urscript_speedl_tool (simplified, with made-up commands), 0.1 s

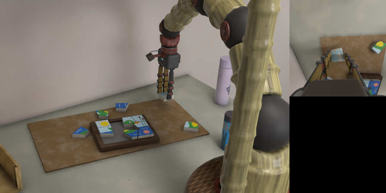R 116 766 1497, 0 100 1, 42 1 -91, 46. Camera 851, 2 47 88, 100 -4 0

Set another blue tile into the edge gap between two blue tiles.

speedl(in_tool([-0.166, 0.019, -0.005, 0.00, -0.01, -1.81]), a=5)
rq_move(177)
